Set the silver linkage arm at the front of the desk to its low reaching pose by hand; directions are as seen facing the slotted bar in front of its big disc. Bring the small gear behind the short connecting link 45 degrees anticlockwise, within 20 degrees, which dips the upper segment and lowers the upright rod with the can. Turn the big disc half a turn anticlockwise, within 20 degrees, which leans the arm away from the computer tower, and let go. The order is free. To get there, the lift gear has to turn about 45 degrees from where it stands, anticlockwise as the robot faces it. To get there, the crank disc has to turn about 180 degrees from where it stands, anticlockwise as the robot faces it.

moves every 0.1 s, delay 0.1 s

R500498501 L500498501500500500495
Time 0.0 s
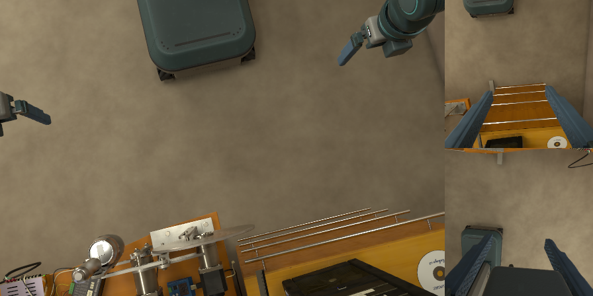C582 R411688284500600500403500475080e413625310 L568688319500600500597500524080e560625343

R502498498499500500500 L494498492497497502500
R506498493496501501500 L485498478493491506490
R508498489494502501500 L479496467490487510500
R509498487494502501500 L478494464489486511486
R510497486494501501500 L478492465489487511500
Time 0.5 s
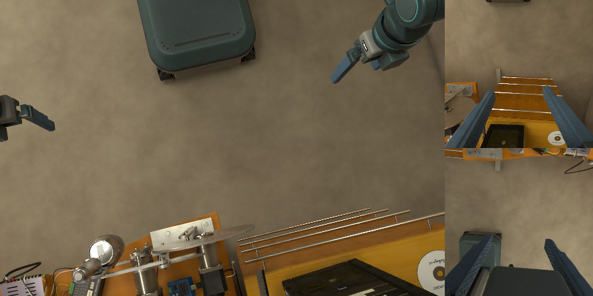C582 R414688280499600494403498477080e416625309 L561687307490599487591514538066e559625339

R510497486494501501500 L477490465490487512495
R510496486493502501500 L477489465491487513500
R510496486493502501500 L476487466491487514495
R511496485493502501500 L477485467491488514500
R511495485493502501500 L477483468492488515495
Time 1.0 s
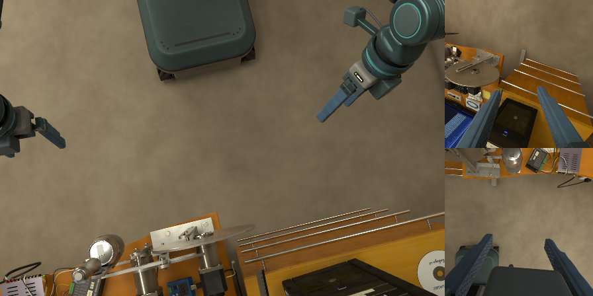C582 R419687273497599484402494480080e421625309 L550683290475592469576538552056e559625334

R511495485492501500500 L478482469493489516500
R511495486492501500500 L478480470493489516500
R511494486493502501500 L478479471494490517500
R511494485493502501500 L478477473495490517500
R511493485493502501500 L478476474495491518500
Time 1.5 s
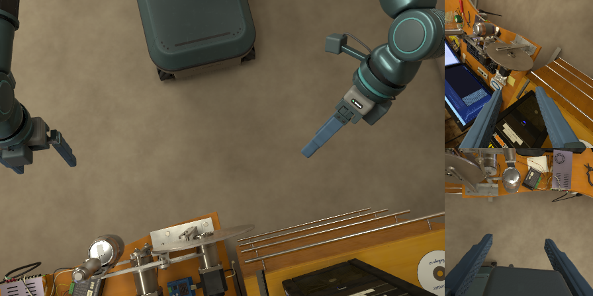C582 R425685264495595470402490485080e428625308 L538673272457576451548565560051e558625327

R511493485492502500500 L478475475496492518500
R511492486492501500500 L479474477497492519500
R510492486493501500500 L480473478498493519500
R510492487493501501500 L481473480498493519500
R511492487493502501500 L482472481499494519500
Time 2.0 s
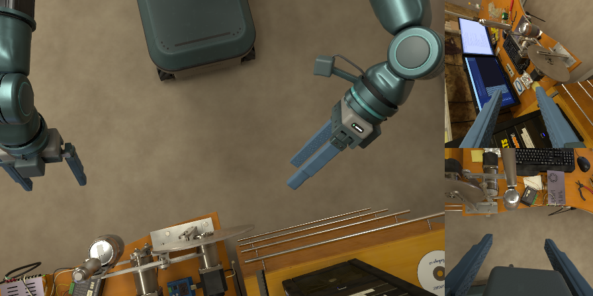C582 R431682256494591459401488489080e434625307 L528661259443557441515578561051e557625321

R511492487493502500500 L483471483500495520500
R510491488493502500500 L483471484501496520500
R509491488493501500500 L484471485501496520500
R509492490494501501500 L485471487502496520500
R509492490495501500500 L486470488503497520500
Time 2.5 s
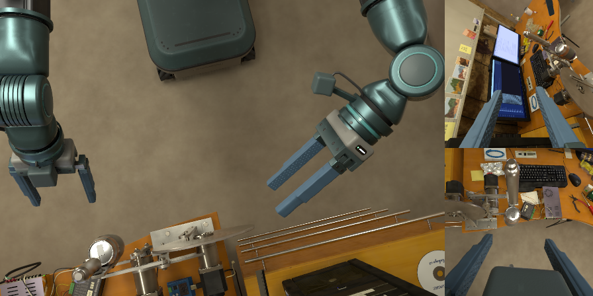C582 R436679249492586449401487493080e439625307 L519648251431536437482576562051e556625315

R509492491494501500500 L487470488503498520500
R506493494 L491477492502499515500
L496487497
L499494501500500502500
hold
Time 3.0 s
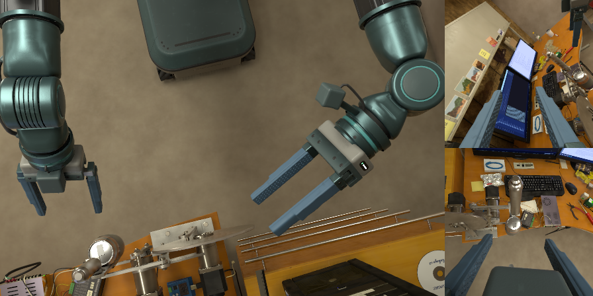C582 R439677246492583444401486495080e441625306 L515640247426522436466569564051e555625311

R500497501500500500500
R500500501 L500500501
R500506501e500509499 L500506501e500509499
R500515501e500517499 L500515501e500517499
R500522501e500522497 L500522502e500522499
R500528501e500524495 L500528502e500524499
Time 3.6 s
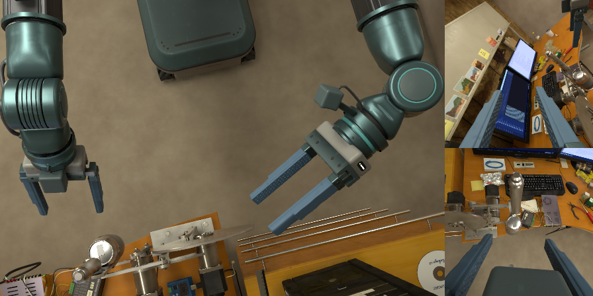C582 R439682246492583444401486495080e441631306 L515644247426523436466569564051e555631311

R500528501e499523495 L500528501e500523499
R500525501e500523497 L500525501e500523498
R500524502e500523499 L500523501e500523499
R500525502e500523499 L500523502e500523499
R500523501e500523499 L501522502e501523500
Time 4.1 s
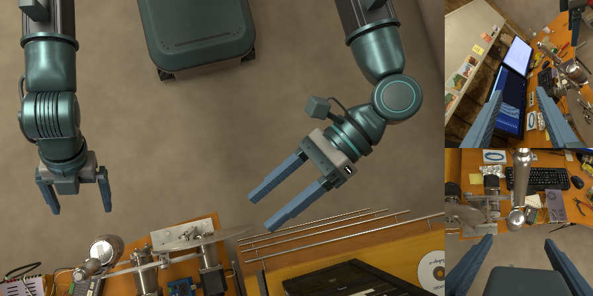C582 R439695246492584446401487494080e441644306 L515658247427524437467569565051e555644311

R500517501e501522502 L501516501e501522500
R500508501e501513503 L500507501e501513499
hold
hold
hold
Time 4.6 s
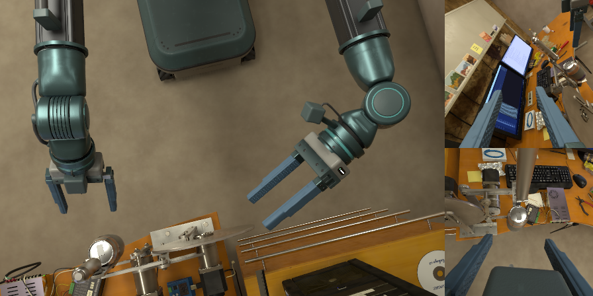C582 R439701246492583444401486495080e442649306 L515664247426522436466569564051e555649311

hold
R500498483500500500478
R501498466
R501498455
R501498455
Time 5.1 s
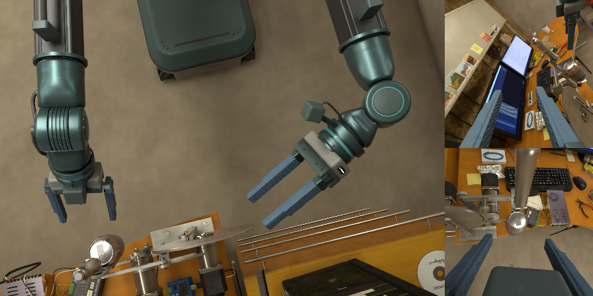C582 R439701239492583444401486495080e442649299 L515664247426522436466569564051e555649311

R501497458
R501497462
R501497467
R500497473
R500497485
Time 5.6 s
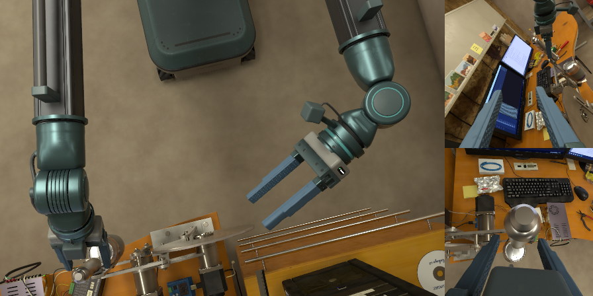C582 R440701218491583445401486495058e443649278 L515664247426523436466569564051e555649311

hold
hold
R500497501500500500460
R500497501500500500460
R500498501500500500460
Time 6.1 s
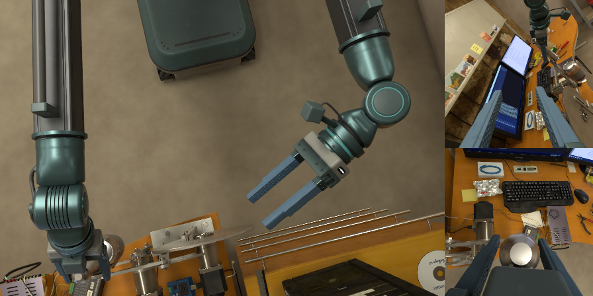C582 R440701213491583444401486495058e443649274 L515664247426522436466569564051e555649311

hold
hold
R500497501500500500460
R500497501499500500463
hold
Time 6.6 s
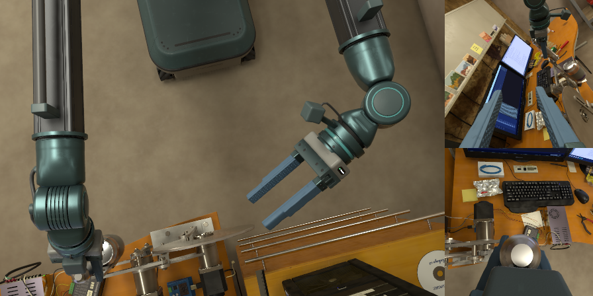C582 R441701214491583445401486495028e443649274 L516664247426522436466569564051e555649311

R499497501
hold
hold
hold
hold
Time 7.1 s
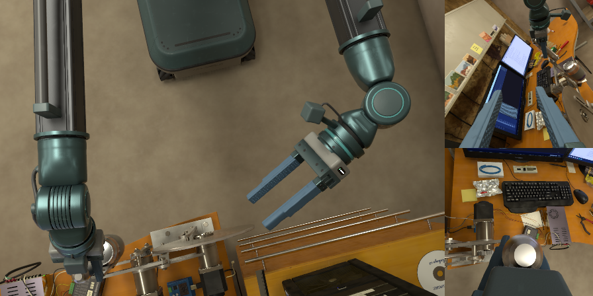C582 R441701214491583444401486495028e444649274 L515664247426522436466569564051e555649311

hold
R499500501 L500500502
R499506501e498509498 L500506502e501509499
R499514501500500499500e498516498 L500513501e501516499
R499517501e498518499 L500517499e500518498
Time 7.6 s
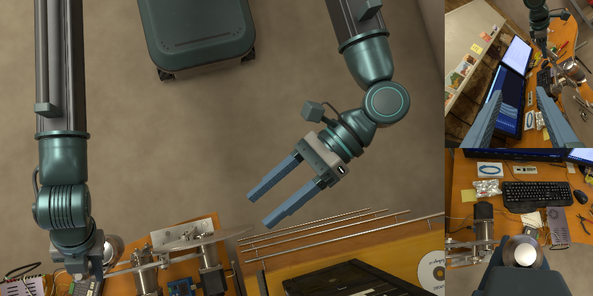C582 R441702214491582444401485495028e444651274 L515665247426522436466569564051e555651311

R499514501e498515500 L500513500e500515499
hold
L499500501
hold
hold
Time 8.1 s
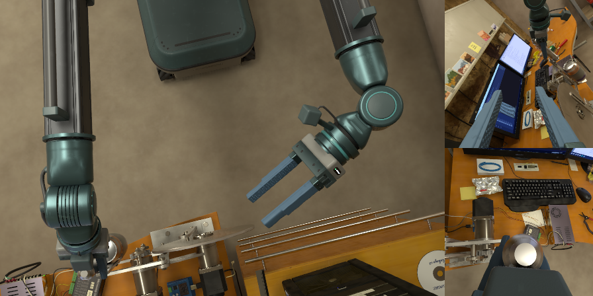C582 R441708214491582444401486495028e444656274 L516670247426522436466569564051e556656311

hold
R498499501500500499540 L497489496502499507500
R498499501500500499540 L494481491504498514500
R498499501500500499540 L493477489505498517500
R498499501500500499540 L494476490505499517500
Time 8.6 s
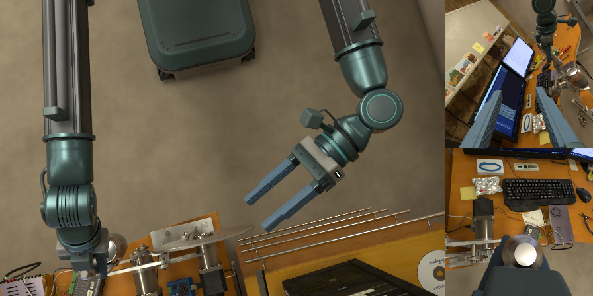C582 R441708214491582444401486495028e444656274 L514666244425516436456562566051e555656308

R498498501500500499540 L495475490505499518500
R500498503500500500534 L496474491505500518500
R500497515 L496474493505501518500
R500497529 L497475493505501517500
R499497539 L497474493505501517500
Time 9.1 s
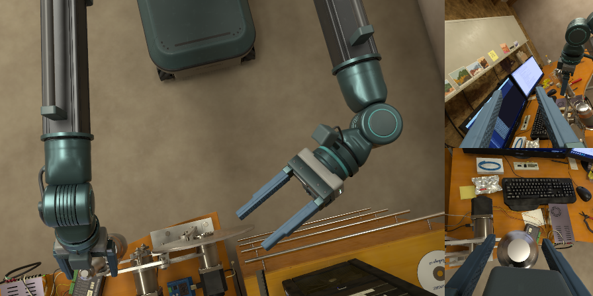C582 R440708217491582444401486495080e443656279 L512655239423497436440539570051e554656303

R499497543 L498474494505502517500
R499498544 L499475494505503517500
R499498545 L500475494505503517500
R499498545 L500475495505503517500
R499498545 L500475496505504517500
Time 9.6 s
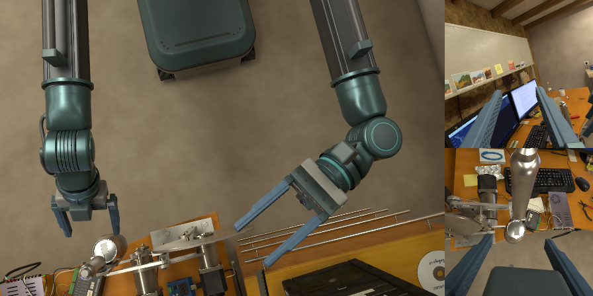C582 R439708239491582444401486495080e442656302 L511644235424479438435513575051e553656298

R499498543 L501475496505505517500
R499498538 L502476496504505517500
R499499524 L503476497504505517500
L503478497504505515500
L502485498502504510500
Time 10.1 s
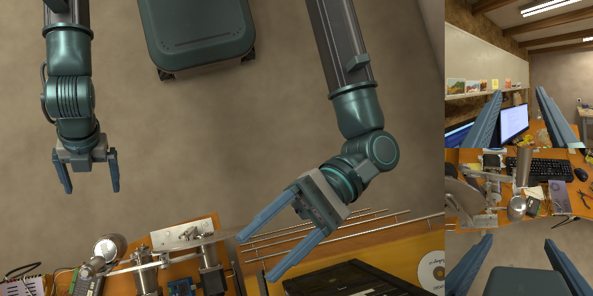C582 R438708256491582444401486495080e441656316 L512634233427463442441490580051e553656294

hold
hold
L500497503500500500500
L500498502
R500500501 L500500501
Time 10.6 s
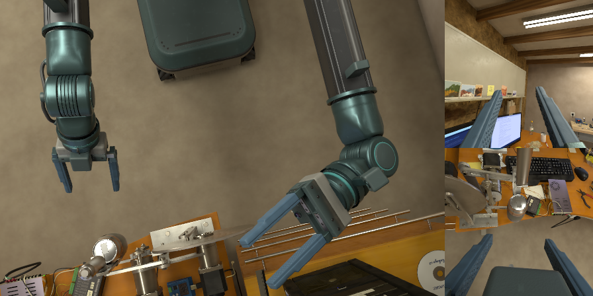C582 R438708256491583444401486495080e441656316 L513630232429458444445483582051e552656292

R500503501 L500503501
R500506501e499508500 L500506501e500508499
R500509501e499511499 L500509502e500511500
R500513501e499515499 L500513502e500515499
R500517501e500519499 L500517501e500519499
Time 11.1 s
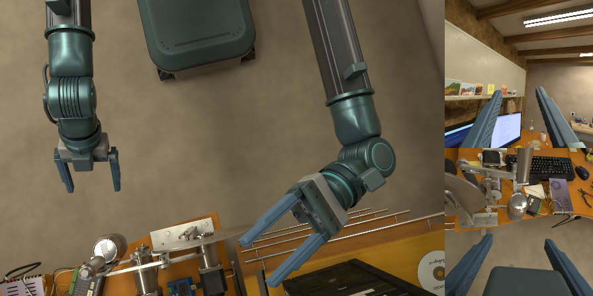C582 R438711256491583444401486495080e441659316 L513633232429458444445483582051e552659292

R500520501e500521499 L500520501e500521499
R500523501e499522498 L500522501e501522500
R500526502e499523496 L500525502e501523500
R500527502e499523496 L500527501e502523500
R500526501e499523497 L500525501e501523500
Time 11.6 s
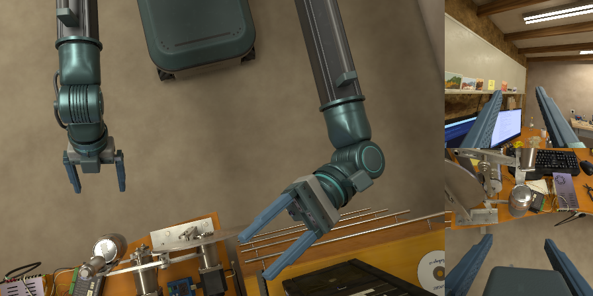C582 R438724256491583445401486495080e441673316 L513646232428459444445483582051e553673292

R500525501e499523497 L500524501e501523500
R500525501e500523498 L500524502e501523500
R500525501e500523498 L500523502e500523500
R500526501e500523497 L500524501e501523500
R500526501e500523498 L500524501e501523499
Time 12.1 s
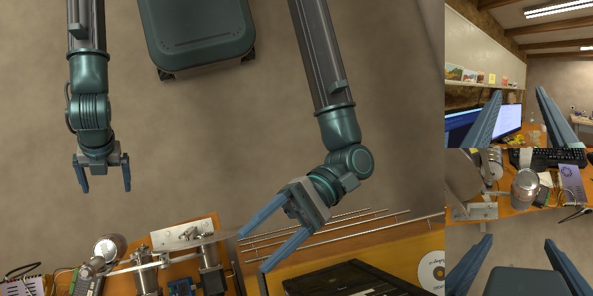C582 R438735256491584446401486495080e441683315 L513658232428460443445483582051e553683292

R500525501e500523498 L500524501e500523500
R500525501e500523499 L500523502e500523500
R500525501e500523498 L500524501e500523500
R501526501e500523498 L500524501e501523500
R501525501e500523499 L500523501e500523499
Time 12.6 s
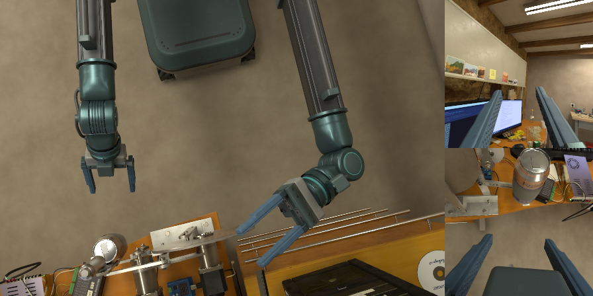C582 R438749256491584446401486495080e441698315 L513672232428460443445483582051e553698292

R500525501e500523499 L500523502e500523500
R500525501e499523499 L500523502e500523500
R500526501e499523498 L500524501e500523500
R500526501e499523498 L500524501e501523499
R500524501e499523499 L500523501e500523499
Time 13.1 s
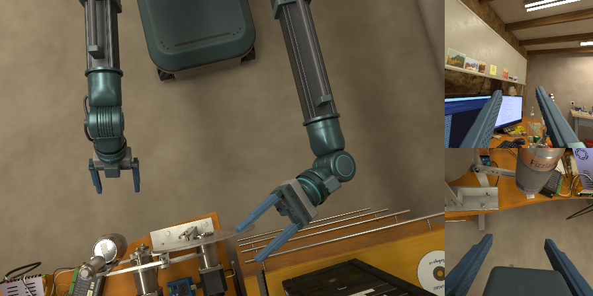C582 R438762256491584446401486495080e441710315 L513684232428460443445483582051e553710292

R500524501e499523499 L500523501e500523500
R500525501e500523499 L500523501e500523499
R500525501498500500500e500523498 L500523501e500523500
R500526501e499523498 L500524501e500523500
R500525501e500523498 L500524501e500523500
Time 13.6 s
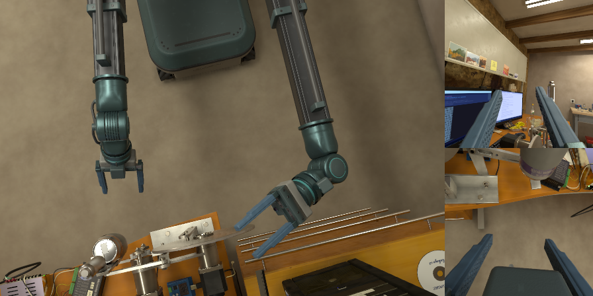C582 R438774256492584446401487495080e441723315 L513697232428460443445483582051e553723292

R500526500e500523498 L500524501e500523500
R500524501e500523499 L500523501e500523500
R500524501e500523499 L500523501e500523500
R500525501e500523498 L500524502e500523500
R500526500e500523497 L500524502e500523500
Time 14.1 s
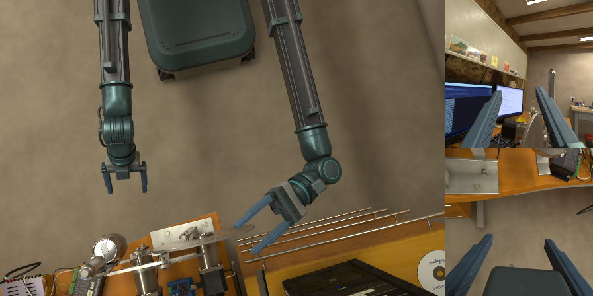C582 R438785256492583445401487495080e441733316 L513708232428460443445483582051e553733292

R500525501e500523498 L500523501e500523500
R500525501e500523499 L500523501e500523499
R500525501e500523499 L500523501e500523500
R500523501e500523499 L500522501e500523499
R500520501e501523502 L500519501e499523499
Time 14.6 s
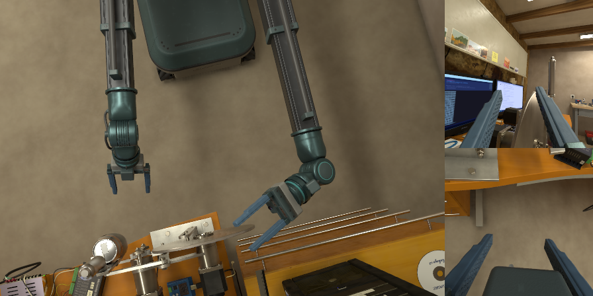C582 R438799256492584446401487495080e441748316 L513722232428460443445483582051e553748292

R500517501e501521502 L500515501e499521499
R500512501e501515500 L500511501e499515499
R500507501e500509499 L500507501e500509500
R500503501e500505499 L500503501e500505500
L500500501
